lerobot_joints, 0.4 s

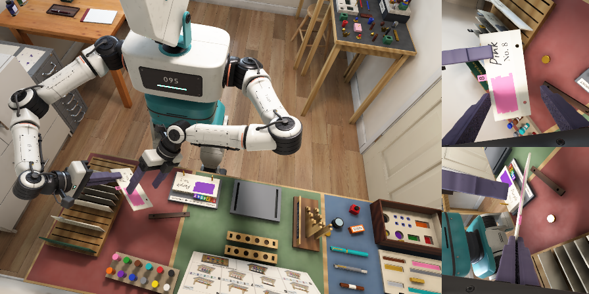R joints 77 42 -76 78 -54 99 -6, 413 -147 192, -52 52 -68, 49 -47 -73, 2. L joints 104 26 -106 124 -120 53 -24, 433 -45 194, 43 -44 -79, -56 55 -61, 93. Torso joints 385. Base. Camera 743 226 1032, -53 -4 -85, -16 99 5
{"right_j1.pos": 76.9, "right_j2.pos": 42.1, "right_j3.pos": -76.5, "right_j4.pos": 77.9, "right_j5.pos": -53.5, "right_j6.pos": 99.2, "right_j7.pos": -6.4, "right_grip.pos": 2, "left_j1.pos": 104.4, "left_j2.pos": 26.1, "left_j3.pos": -106.2, "left_j4.pos": 123.9, "left_j5.pos": -119.8, "left_j6.pos": 53.4, "left_j7.pos": -23.7, "left_grip.pos": 72, "t1.pos": 384.9, "forward.pos": 0.0, "left.pos": 0.0, "turn_left.pos": 0.0}

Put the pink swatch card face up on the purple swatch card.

{"right_j1.pos": 75.7, "right_j2.pos": 41.3, "right_j3.pos": -76.1, "right_j4.pos": 76.6, "right_j5.pos": -51.7, "right_j6.pos": 97.7, "right_j7.pos": -4.4, "right_grip.pos": 0, "left_j1.pos": 103.6, "left_j2.pos": 25.5, "left_j3.pos": -106.5, "left_j4.pos": 122.4, "left_j5.pos": -121.7, "left_j6.pos": 51.4, "left_j7.pos": -25.8, "left_grip.pos": 72, "t1.pos": 384.9, "forward.pos": 0.0, "left.pos": 0.0, "turn_left.pos": 0.0}
